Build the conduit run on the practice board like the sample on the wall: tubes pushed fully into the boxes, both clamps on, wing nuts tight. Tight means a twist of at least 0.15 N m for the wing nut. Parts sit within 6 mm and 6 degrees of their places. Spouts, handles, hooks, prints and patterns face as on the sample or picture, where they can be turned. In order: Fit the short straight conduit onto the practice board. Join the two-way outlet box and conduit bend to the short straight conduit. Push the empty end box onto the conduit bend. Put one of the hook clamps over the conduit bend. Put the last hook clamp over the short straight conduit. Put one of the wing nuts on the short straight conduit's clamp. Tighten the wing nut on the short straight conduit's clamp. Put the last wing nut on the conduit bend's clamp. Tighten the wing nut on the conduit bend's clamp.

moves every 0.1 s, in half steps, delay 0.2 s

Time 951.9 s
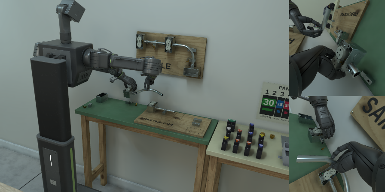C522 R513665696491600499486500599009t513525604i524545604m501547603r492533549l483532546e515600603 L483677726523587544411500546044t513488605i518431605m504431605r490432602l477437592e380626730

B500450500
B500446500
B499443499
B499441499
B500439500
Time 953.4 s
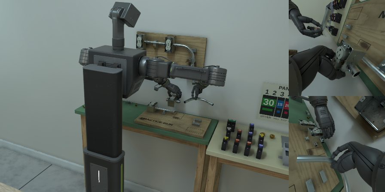C522 R589665660491600499487500599009t513525604i524545604m501547603r492533549l483532546e588599568 L559677690523587544412500547044t513488605i518431605m504431605r490432602l477437592e454626696

B500472500
B500478500
B500485500
B500492500
hold
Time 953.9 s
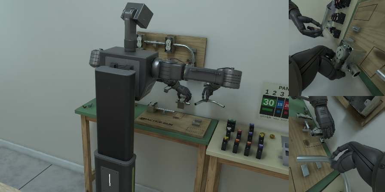C522 R603665654491600499487500599009t513525604i524545604m501547603r492533549l483532546e604599561 L573677683523587544412500547044t513488605i518431605m504431605r490432602l477437592e469626689

hold
hold
hold
hold
R499498498 L501514496495500503500
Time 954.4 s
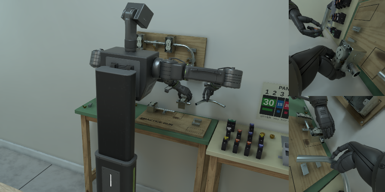C522 R604665654491600499487500599009t513525604i524545604m501547603r492533549l483532546e606599560 L574677683523587544412500547044t513488605i518431605m504431605r490432602l477437592e471626688

L502536499490500505500
L502566499488500507500
L502586499488498505500
L499586498493498504500e516552459
L497568497
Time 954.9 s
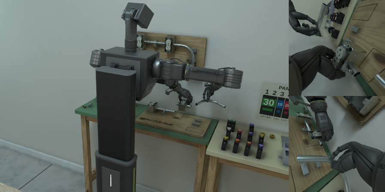C522 R604665654491600499487500599009t513525604i524545604m501547603r492533549l483532546e606600560 L575684683521589540412500547044t513488605i518431605m504431605r490432602l477437592e473627686

L496540499
L496518499
L496504499
hold
hold
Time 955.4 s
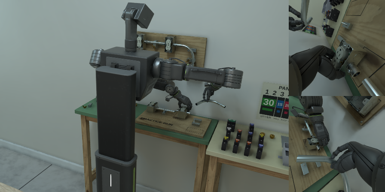C522 R604665653491600499487500599009t513525604i524545604m501547603r492533549l483532546e606599560 L575696683519591538411499546044t513488605i518431605m504431605r490432602l477437592e475635680

hold
Li500521496
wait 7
L490506499
L485514502
L480514504
L479508506498502499500
L477500506498504499500
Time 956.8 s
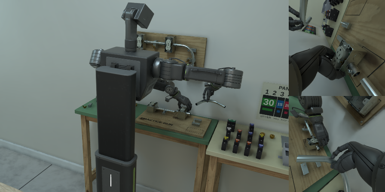C522 R604665653491600499487500599009t513525604i524545604m501547603r492533549l483532546e606599560 L575697683519591538411499546044t513488605i518431606m504431605r490431602l477437592e475635680

L477500508500506500500
L476498510500508500500
L477498508500510500500
L481498507
hold
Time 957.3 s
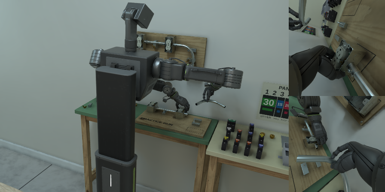C522 R604665653491600499487500599009t513525604i524545604m501547603r492533549l483532546e606599560 L571698684521591537413500549044t513488605i518431606m504431605r490431602l477437592e471636682

hold
hold
hold
hold
L489498503499498502500
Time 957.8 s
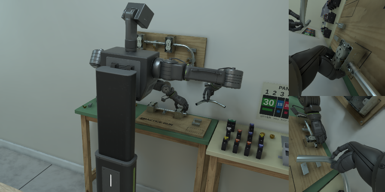C522 R604665653491600499487500599009t513525604i524545604m501547603r492533549l483532546e606599560 L570698685522591536414500551044t514487605i518430606m503431606r490431602l477437592e470635683

L482498505499494502500
L477498508499498502500
L474498509499502502500
L474498509499506502500
L475498507499508502500
L479498506
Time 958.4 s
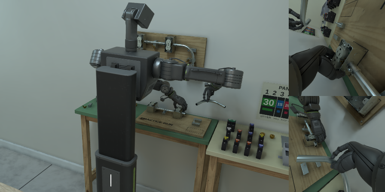C522 R604665653491600499487500599009t513525604i524545604m501547603r492533549l483532546e606599560 L567698686521591536414500550044t514487605i518429606m503430606r490431602l477437592e468635684

hold
hold
hold
hold
hold
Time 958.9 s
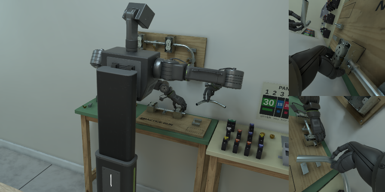C522 R605665653491600499487500599009t513525604i524545604m501547603r492533549l483532546e606599560 L566698687521591536415499553044t516483604i517426605m503427606r489429602l477437592e466635685

R491504503498514499500 L489500503500496500500
R489514507496526499500 L494500500500492500500
R486522511494538498500 L499500498500488500500
R488526511492544498500 L501498496500488500500
R488526511492548500500 L501498496500490500500
R490528512494548500500
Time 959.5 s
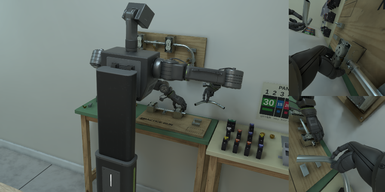C522 R603668655491600498501502600009t513525604i524545604m501547603r492533549l483532546e606600562 L566698687520591537413500549044t516483604i517426605m503427606r489429602l477437592e466636684

R490528512494548500500
R490530512494548500500
R490530512494548500500
R490530512496548501500 L496498499
R490532512495548503500
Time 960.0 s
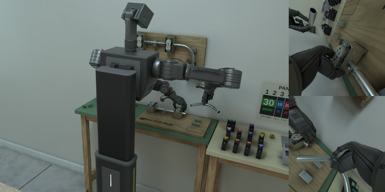C522 R602673657490599496530507595009t513525604i524545604m501547603r492533549l483532546e607602566 L567698686519591537411500546044t515485604i518428606m503429606r490429602l477437592e467636684

R490534512495546503500
R490536512493546502500
R490538512493546502500
R490542512494546505500e500518554
R491546510494546505500e498520554
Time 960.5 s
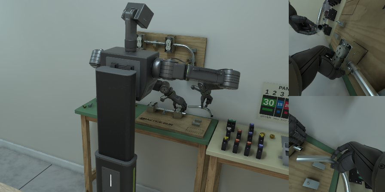C522 R601682660487599495562512578009t513525604i524545604m501547603r492533549l483532546e608606576 L567698686519591537411500546044t515485604i518428606m503429606r490429602l477437592e467636684

R491556510494544505500
R491564508495540503500
R494564507498528501500
R495554503500516500500
R496534501500508500500
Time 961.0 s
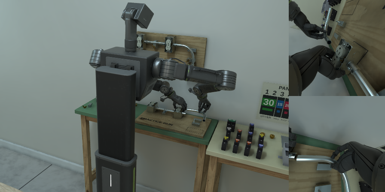C522 R599693662482598496582517555009t513525604i524545604m501547603r492533549l483532546e607612586 L567698686519591537411500546044t515485604i518428606m503429606r490429602l477437592e467636684

hold
hold
hold
hold
R493504502
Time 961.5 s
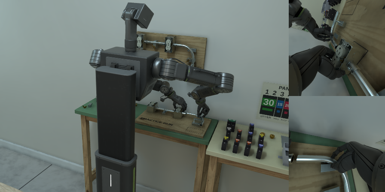C522 R599699662482598497585517551009t513525604i524545604m501547603r492533549l483532546e607614588 L567698686519591537411500546044t514485604i518428606m503429606r490429602l477437592e467636684

R488508505499500502500
R485508508
R483504507
R481500507
R479498506
R479498506
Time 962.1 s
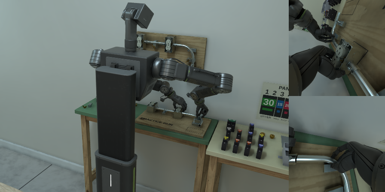C522 R597700664481598497584518551009t513525604i524545604m501547603r492533549l483532546e606615590 L567698686519591537411500546044t515485604i518428606m503429606r490429602l477437592e467636684

R479496508
R481496507
hold
hold
hold
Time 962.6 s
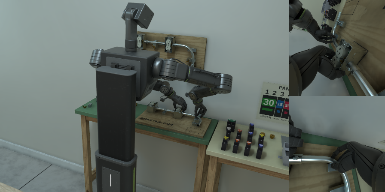C522 R595700664481598497585518550009t512525604i524545604m500547604r492533549l483532546e606616591 L567698686519591537411500546044t514486604i518429606m503429606r490430602l477437592e467636684

hold
R484498506502498501500
R479500508504498499500
R474500509
R472500510
R472498510
R472498510502500499500
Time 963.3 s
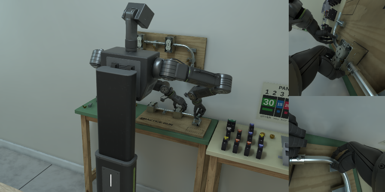C522 R593700665482598498585517551009t512525604i524545604m500547604r492533549l483532546e605617592 L567698686519591537411500546044t514486604i518429606m503429606r490430602l477437592e467636684

hold
R477500506l500499500
hold
hold
hold
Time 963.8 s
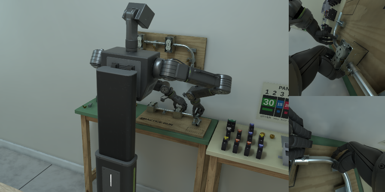C522 R592700666483599499585515550009t510526604i524546604m500549604r492533549l482532546e605618593 L567698686519591537411500546044t513486604i518429606m503430606r490430602l477437592e467636684

R486500504499496504500t504517494i496492497m502493497 Lt500477494i500512499m500510498r500504500
R492500500t501500500i500499500m500499500 Lt501500500i500501500m500501500r500501500
R499500498497498503500t500499500i500501500m500501500 Lt500501500i500499500m500499500r500499500l500499500
R504500495497500503500t501498500i500501500m500501500 L494498500t500501500i500498500m500498500r500498500l500498500
Rt501498500i500502500m500501500 Lt500501500i500498500m500498500r500498500l500497500
Rt501498500i500503500m500502500 Lt500502500i500498500m500498500r500498500l500496500
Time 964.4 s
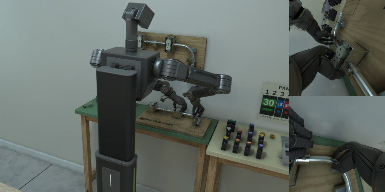C522 R591700666482598498584517551012t509524604i525547605m499550604r492533549l482532545e605618593 L567698686519591537411500546048t513489605i518428606m503428606r489429602l477437592e467637684

Rt502494500i499511500m501510501r500500503l500501502 Lt500510500i500493500m500493500r500492500l500488499
Rt502495500i498510500m503509500 Lt500512499i500490499m500490499r500488500l500487498
Rt502497501i497508501m503506501r500499503l500500502 Lt499509500i500492500m500492500r500492500
Rt501500500i497503501m504501500r500500502 Li500498500m500499500r500499500
Rr500500502l501500501 Lt499500500i500503500m500503500r500504500
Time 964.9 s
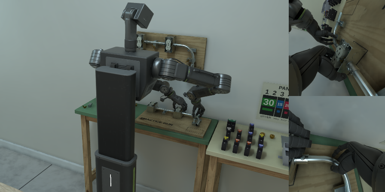C522 R592701666481598497584518550026t511519604i524556604m500558605r492533551l482532547e605617592 L567698686519591537411500546064t513496605i518419606m503420606r489420602l476425591e467636684

Ri498500500m502500500 Lt500499500i500505500m500505500r500505500
Rm501500500r500500502l500500501 Li500504500m500504500
R498488499l500500501 L496490499t500502500i500501500m500501500r500500499l501500500
R498470499e504484501 L494472498t500502500r500499500
R498444499r500501501l500501501e509470492 L484452506498492501500
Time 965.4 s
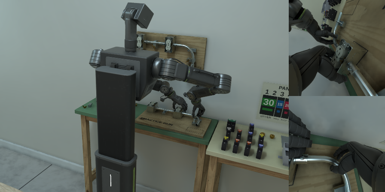C522 R592701665481598497584518550028t512519604i520559605m505559605r492533554l482532548e605617592 L567698686519591537411500546066t512499604i518420605m503421606r489421602l476421590e467636684

R499418498 L465436512493480502500
R497410497 L446438519488468505500
R496418499 L434448526484460506500
R496442499 L426464530482456505500
R498466499 L426476532482454505500
